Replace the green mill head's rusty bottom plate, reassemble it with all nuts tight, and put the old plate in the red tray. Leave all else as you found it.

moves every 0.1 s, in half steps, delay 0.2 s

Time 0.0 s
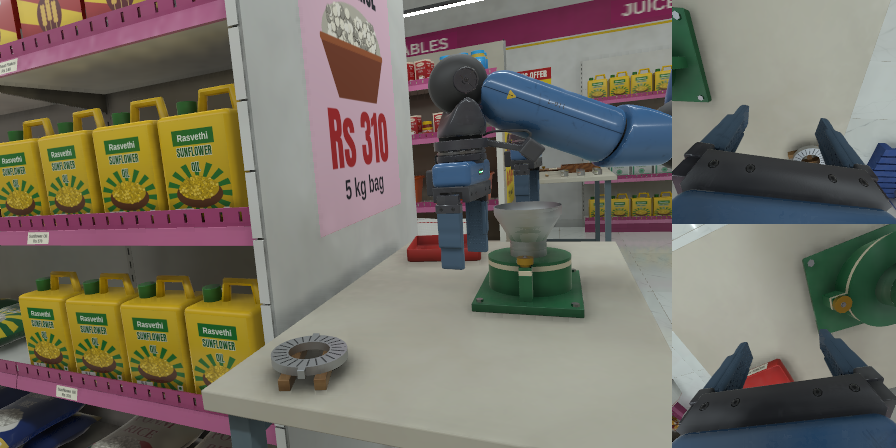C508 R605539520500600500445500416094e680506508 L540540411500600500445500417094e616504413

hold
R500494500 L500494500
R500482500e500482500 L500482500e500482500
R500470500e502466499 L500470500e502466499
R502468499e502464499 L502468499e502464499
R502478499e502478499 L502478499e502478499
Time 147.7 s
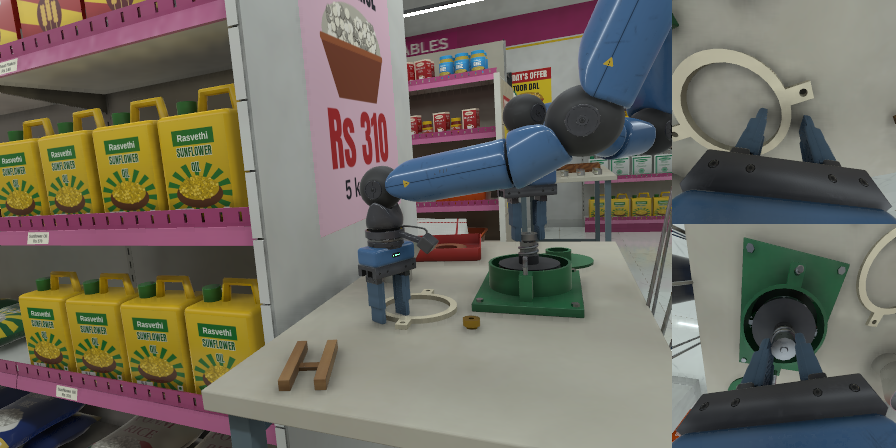C508 R586549474500600500400500507032e661503499 L516575455500600500419500441046e584497418

R500500500500504500540 L500500500500500500460
R500500500500504500540 L500500500500500500460
R500500500500504500540 L500498500500500500460
R500500500500504500540
R500500500500502500534 L500500500500500500460
L500500500500500500470
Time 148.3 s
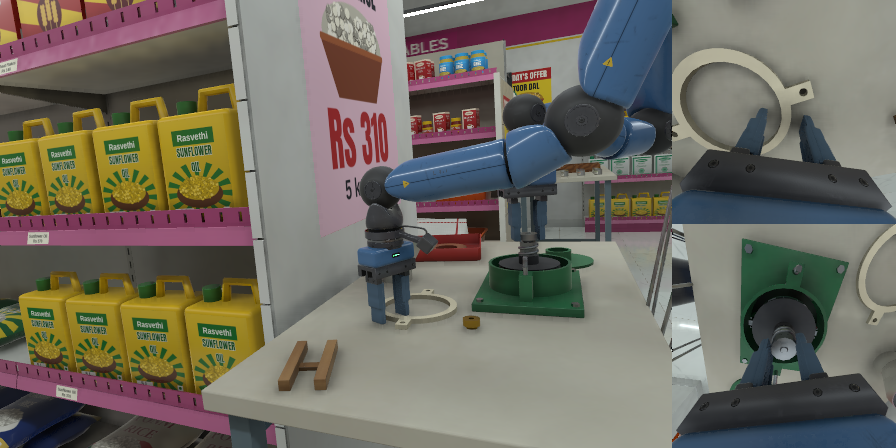C508 R586549474500600500400500508048e661504499 L516575455500600500419500441037e584497418

hold
hold
R500498500500492500500 L500498500
R500498500500454500500 L500494500
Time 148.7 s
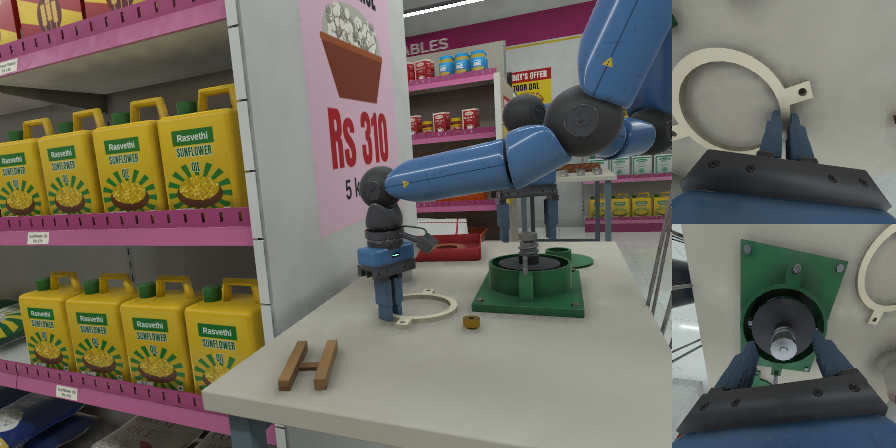C508 R586549474500600500400500508075e661504499 L516575455500600500419500441012e584497418

R500496500500420500500 L502484499
R502482499500440500500 L511460500
R503464501500478500500 L521438505
R511458513500488500500 L539426508
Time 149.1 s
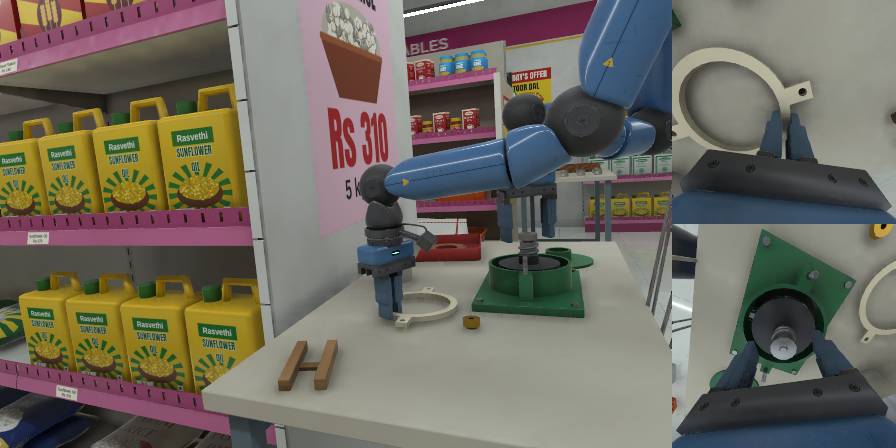C508 R586549474500600500404500471075e661504499 L516573455500600500419500441012e586498417

R522460528500482500500 L554424509
R540472549500474500500 L565430509
R553486568500468500500 L570436512
R559502577502464499500 L574438512499502498500
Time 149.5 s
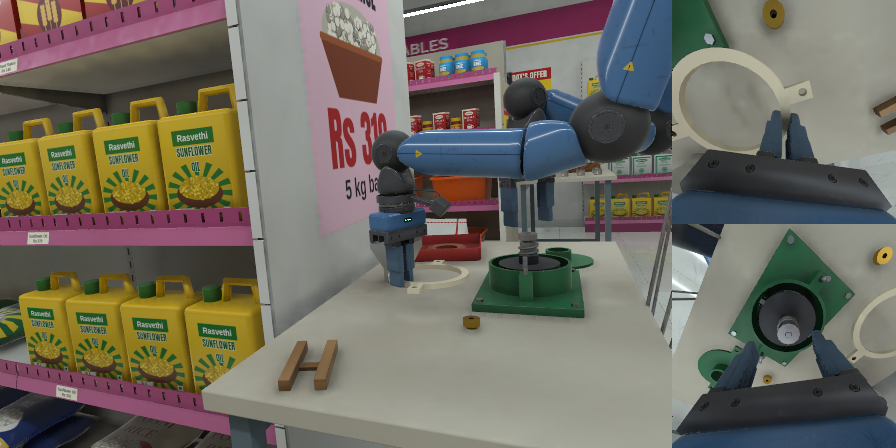C508 R591539481500600500411500455075e665503500 L527555457499600500419500441012e595501414

R559514579502462499500 L579440513
R559522579502464499500 L581446514
R557526578502464499500 L585456513
R556532576502462499500 L589472513
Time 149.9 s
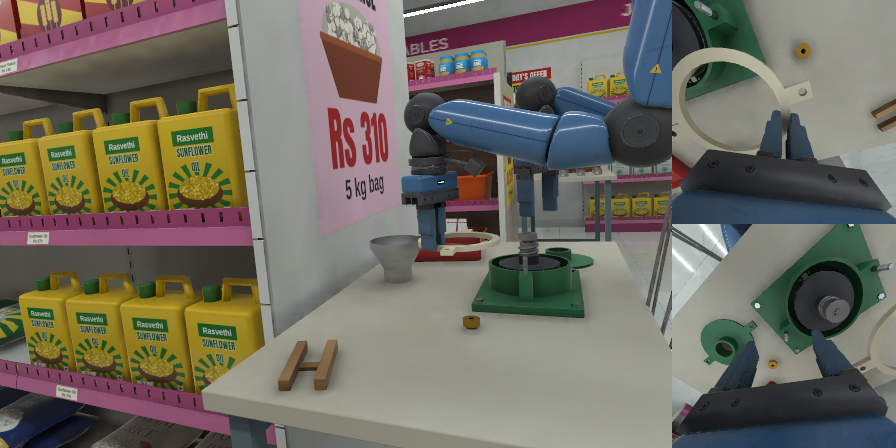C508 R604542498500600500427500432075e682501499 L544542460499600500419500442012e604503410

R555536574500462500500 L592488515
R555540574502464499500 L581502514
R555544574503464501500 L567512511
R549552568502464499500 L554524509
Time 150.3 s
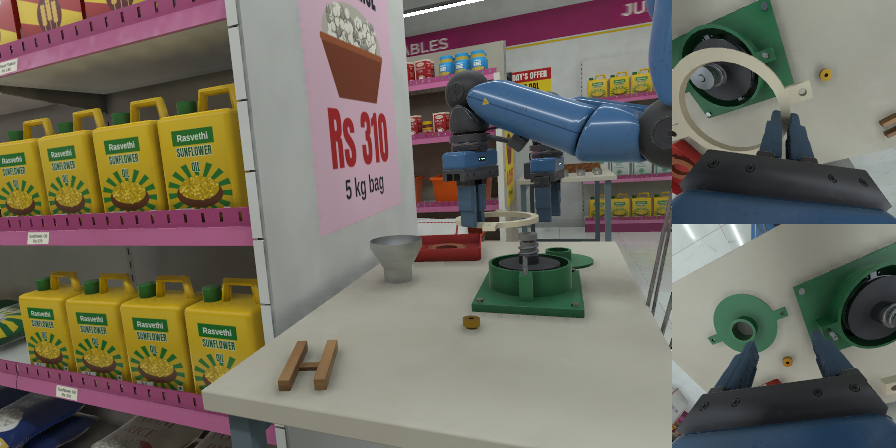C508 R614548513500600499446499416075e691497488 L562538463499600500419499442012e612503404

R541558556502468499500 L541534507
R525556536502478499500 L522536503
R510546516502488499500 L507532502
R502526506502494499500 L501528502
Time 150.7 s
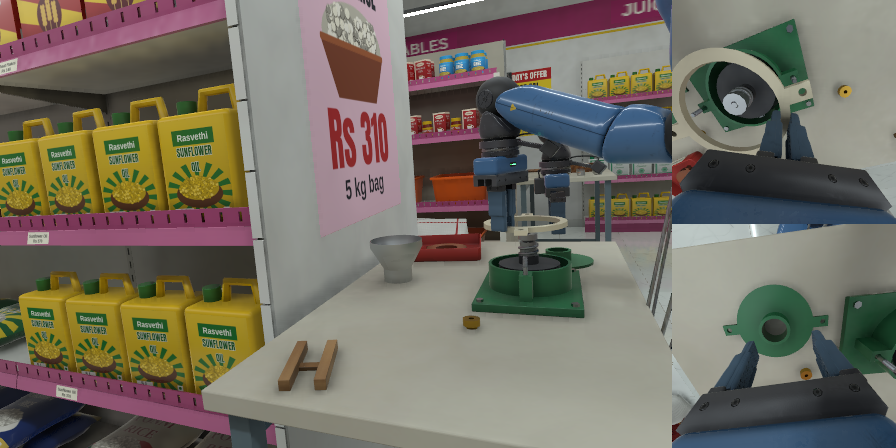C508 R624560526500600499469499405075e687496477 L572544465500600500419500442012e615503399

L500520500
L500510500
L500502500
hold
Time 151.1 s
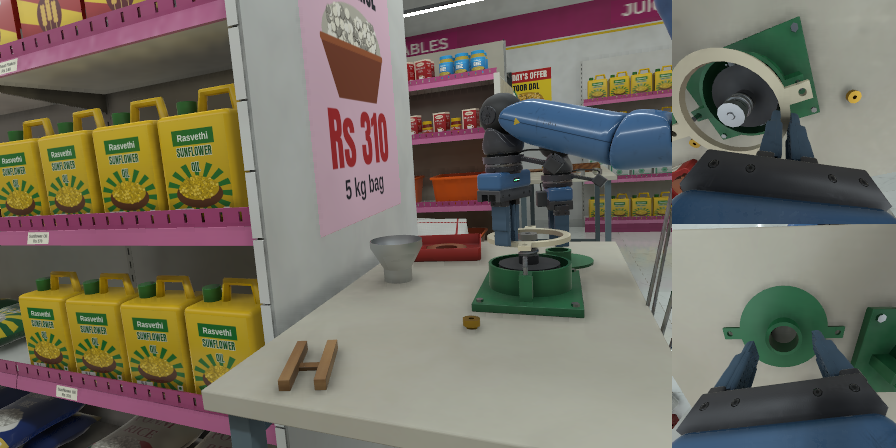C508 R625564527500600500473500404075e687497477 L573549465500600500419500442012e615503399

hold
R498522501
R499542503 L500502500
R499540503 L500516500
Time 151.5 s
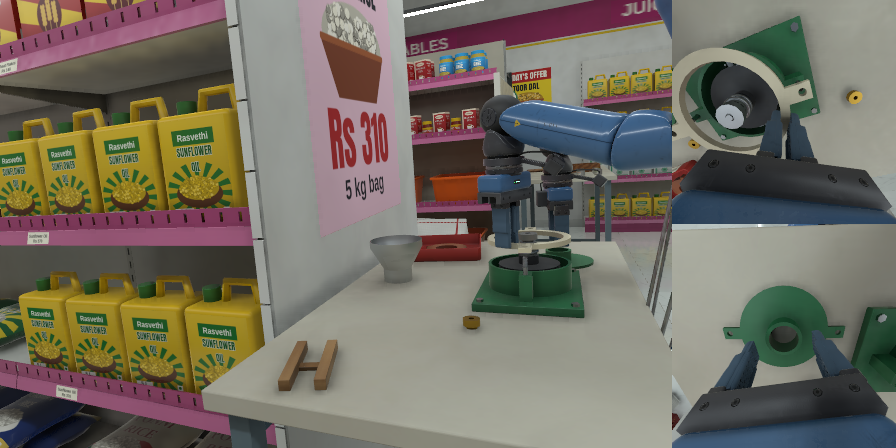C508 R625568527500600500473500404075e686497477 L573550465500600500419500442012e615503399

R500528500 L499530498
R500514500 L499536498
L500536500
L500528500
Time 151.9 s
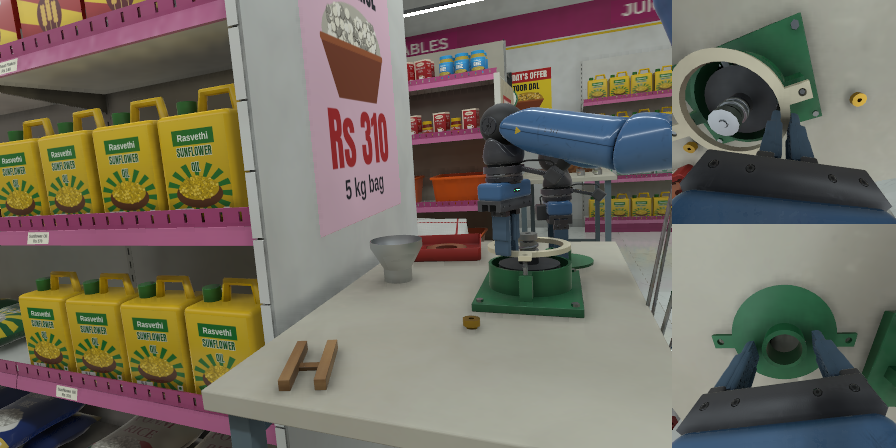C508 R625573527500600500473500404075e685497478 L572555465500600500419500442012e616503398

L500520500
L500510500
hold
hold
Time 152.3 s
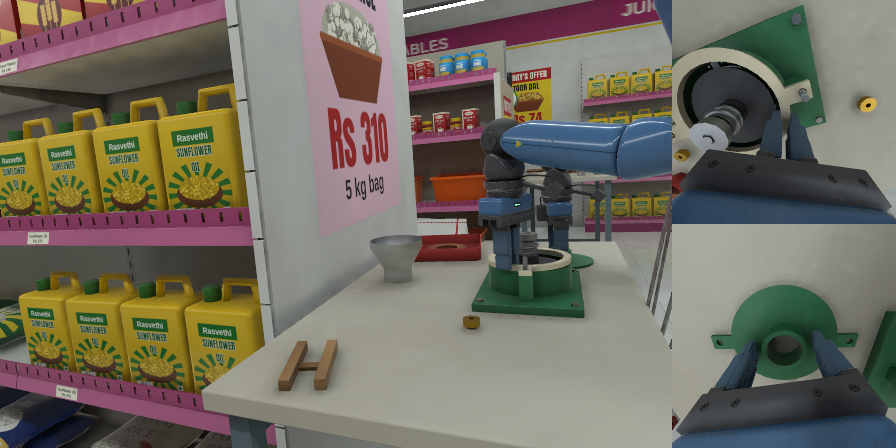C508 R625573527500600500473500404075e685497478 L572560465500600500419500442012e616503398

R500500500500500500469 L500502500500502500532
hold
hold
hold
hold
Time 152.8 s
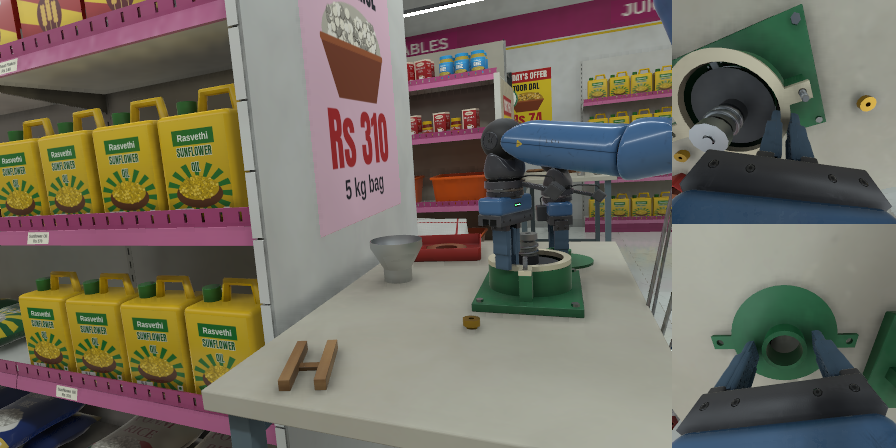C508 R625573527500600500472500404063e685497478 L572560465500600500418500442023e616503398

hold
hold
hold
R500496500 L500484500
R500488500 L500458500
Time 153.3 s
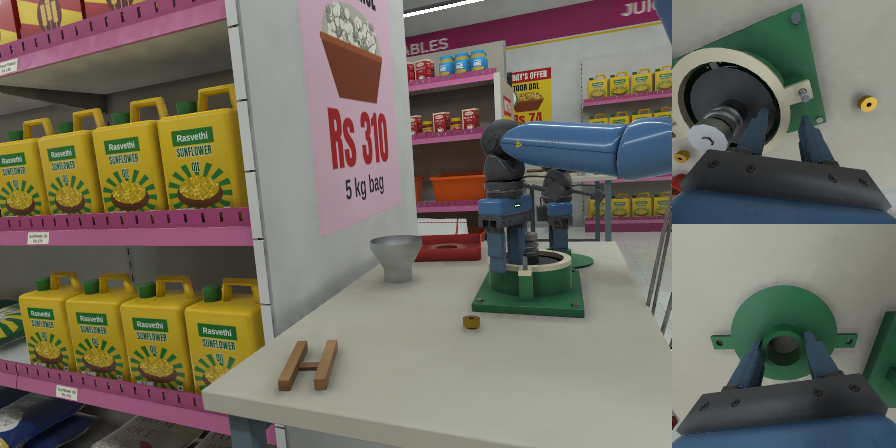C508 R625573527500600500473500404055e685497478 L572560465500600500418500442044e616503398

R496470495 L500438500
R489446487 L502428499
R483424474 L495442493500496500500
R472416461 L486468484500490500500
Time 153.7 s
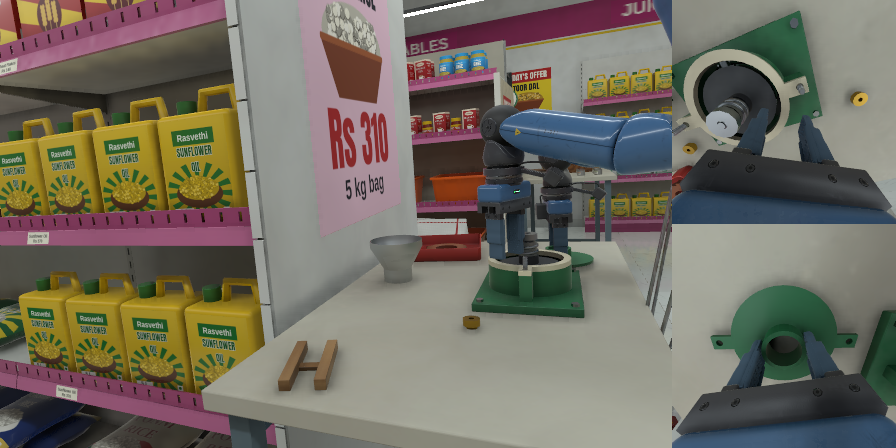C508 R624569526500600500472500404055e687497478 L572550465500600500418500442044e615503399

R461418450 L472496469499484498500
R456424441 L459518455500478500500
R452430436 L449532446500474500500
R449434431 L445542441500470500500
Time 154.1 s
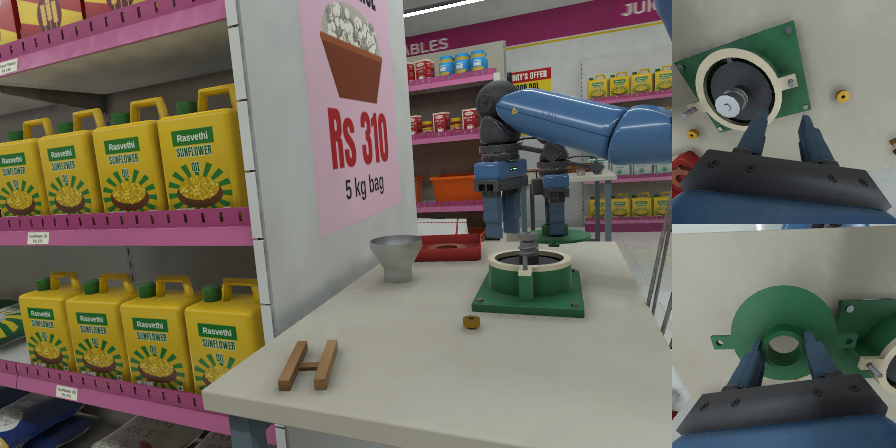C508 R616550516500600500472501404055e691497487 L567545459500600500426500433044e616503398

R445444426 L445548439498468501500
R441458421 L445548439498468501500
R438472418 L449548444501470502500
R437484416 L455550450501472502500
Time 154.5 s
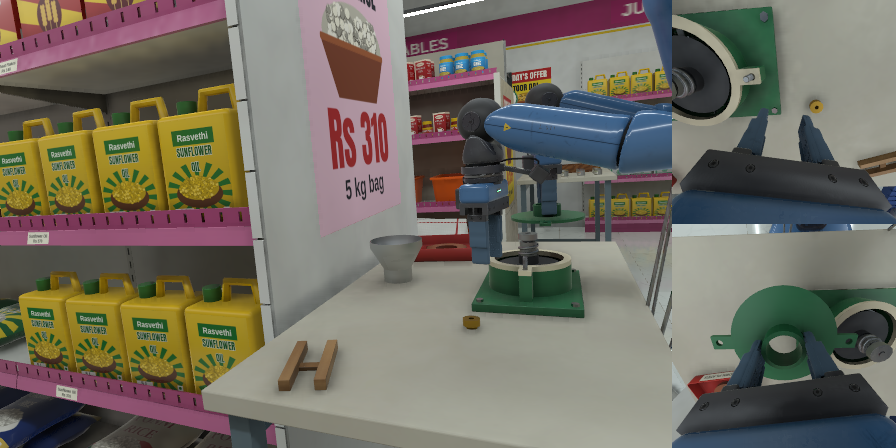C508 R605539500501600501472501404055e682501499 L554555445501600500443500418044e618503398

R440494419 L469548464498478501500
R445498426 L485540482498488501500
R452504436 L496526495
R463512447 L500510500501498502500
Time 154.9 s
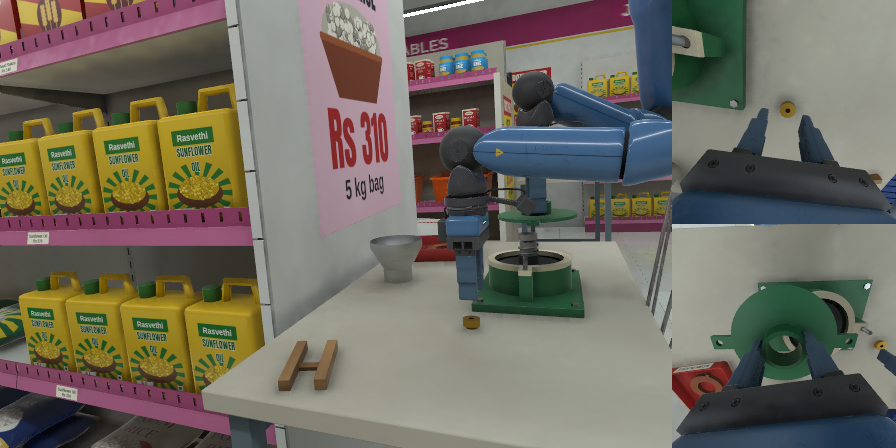C508 R593538484501600501473501404055e666503501 L547565438501600500457500410044e617503399

R476518466
R488524485
R497524497
R500520500500498500500
